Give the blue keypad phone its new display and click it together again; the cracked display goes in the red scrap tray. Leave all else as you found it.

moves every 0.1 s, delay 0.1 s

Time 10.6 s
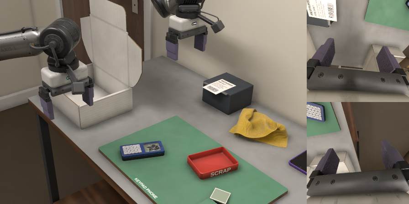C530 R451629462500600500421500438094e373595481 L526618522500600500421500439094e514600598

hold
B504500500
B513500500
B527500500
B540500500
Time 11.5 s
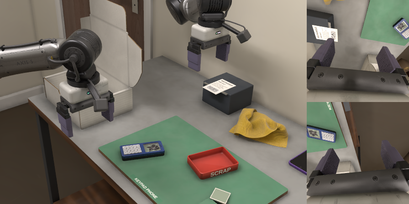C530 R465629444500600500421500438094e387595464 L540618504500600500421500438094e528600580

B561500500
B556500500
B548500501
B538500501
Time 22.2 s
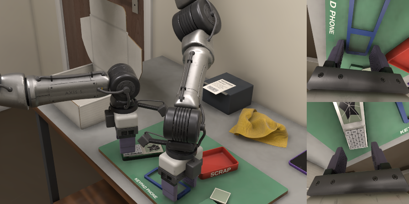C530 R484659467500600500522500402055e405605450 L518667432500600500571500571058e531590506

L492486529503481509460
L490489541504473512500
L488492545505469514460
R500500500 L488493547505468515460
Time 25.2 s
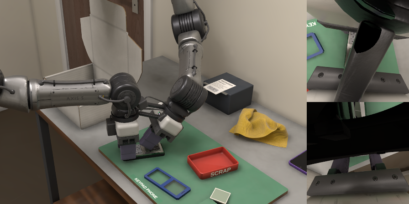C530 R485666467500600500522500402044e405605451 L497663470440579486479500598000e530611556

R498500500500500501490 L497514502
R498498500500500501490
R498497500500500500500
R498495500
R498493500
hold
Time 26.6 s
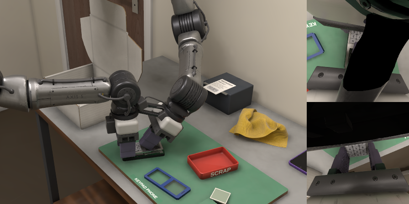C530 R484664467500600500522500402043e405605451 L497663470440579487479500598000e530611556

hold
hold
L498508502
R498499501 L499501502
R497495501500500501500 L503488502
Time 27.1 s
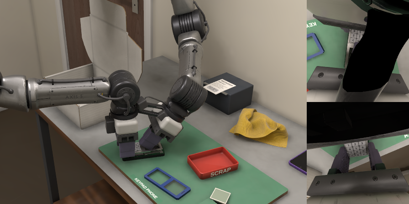C530 R484664467500600500522500402043e405605451 L497663470440579487479500598000e530611556

R495491500499500501500 L506474502
R485490499499500501500 L508474501
R473491501 L505483500500500499540
R464494513500500501500 L501493500501500496540
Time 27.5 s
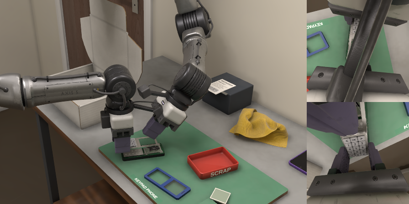C530 R479660467499600499522499402043e402605450 L499654471440579487478500598000e533610558

R463497525 L500501501502500492540
R468499529 L501506501504500484540
R473499526 L501508500505500476532e495500489
R480499517 L501508499505500473500
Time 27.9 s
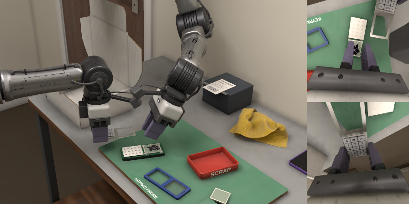C530 R466658476498600499522499402043e389603452 L499654471452587490478499598020e534609556

R487500510 L501508500506500474500
L502505500505500480500
R500500502 L502503500503500487500
L501502500501500494500
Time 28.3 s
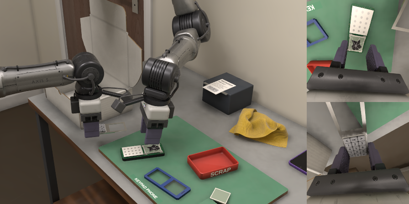C530 R460658481498600499522499402043e384603454 L500657471488599498478500598043e532609550

L500501500500500498500
R500501500
hold
hold
hold
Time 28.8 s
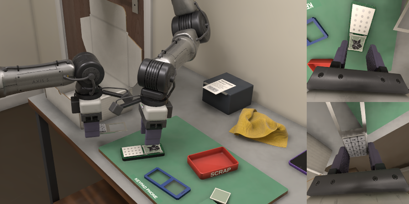C530 R460658481498600499522500402043e384603454 L500657471492600498478500598043e531609549

hold
R501501500
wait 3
L500504499
L501509499
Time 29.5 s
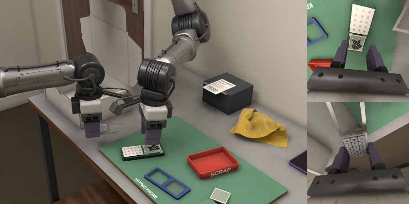C530 R460658481498600499522500402043e384603454 L500657471491600498478500598043e531609549

L501514499
L500517500
L500515500
L500510500
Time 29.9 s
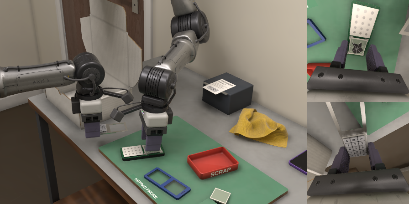C530 R460658481498600499522500402043e384603454 L500663471491600498478500598043e530610549

L500506499
L500503499500500500491
L500501500
hold
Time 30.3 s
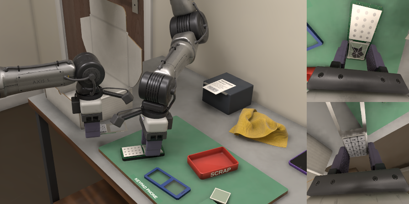C530 R460658481498600499522500402043e384603454 L500665471491600498478500598043e530610548

hold
L500500500
L500496500500500500496
L502490499500502500500
L510487496500508500500
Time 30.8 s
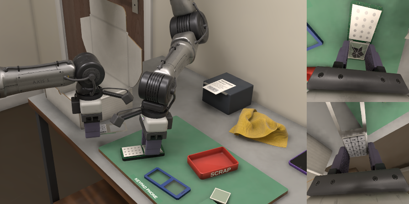C530 R460658481498600499522500402043e384603454 L500665471491600498478500598037e530610549

L519488493500515500500
L529492489500522500500
L536497486500528500500
L539499485500531500500
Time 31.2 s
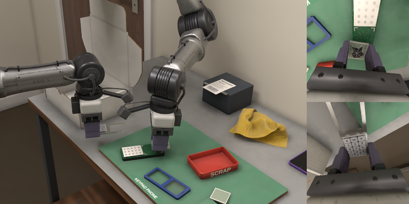C530 R460658481498600499522500402043e384603454 L508660468491600500499500600037e537606545

L540499485500531500500
L540499486500531500500
L539500486500531500500
L535500486500528500500
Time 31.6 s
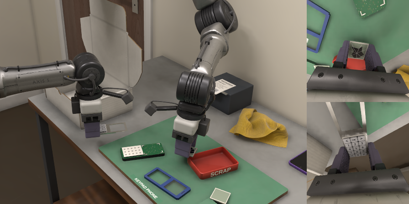C530 R460658481498600499522499402043e384603454 L525660461492600504544500590037e549598537

L531499488500524500500
L522499492500518500500
L514500496500512500500
L506500498
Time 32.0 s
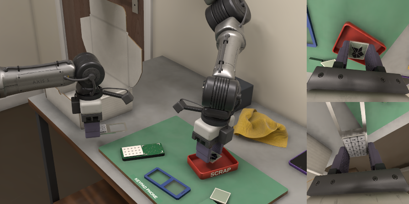C530 R460658481498600499522499402043e384603454 L538660456494600507573500568037e555592531

hold
hold
L499507500
L499514500
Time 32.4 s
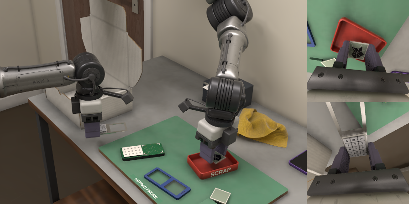C530 R460658481498600499522500402043e384603454 L540660456494600507576500565037e556591530

L499517500
L499515500500500500510
L500509500500500500508
hold
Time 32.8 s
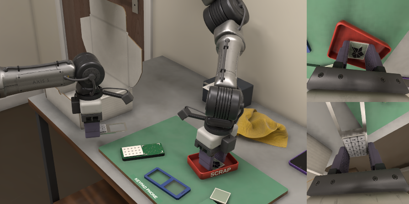C530 R460658481498600499522500402043e384603454 L540665456494600507576500565037e553592529

hold
hold
hold
L500499500
L500494500
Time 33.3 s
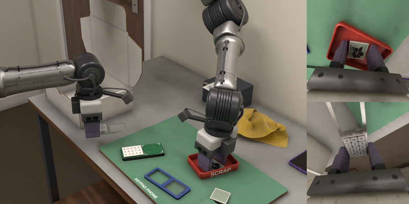C530 R460658481498600499522500402043e384603454 L540667456494600507576500565045e553592529

L500487499500499500504
L501483495500492500500
L501483491500483501500
L500489487501475503500
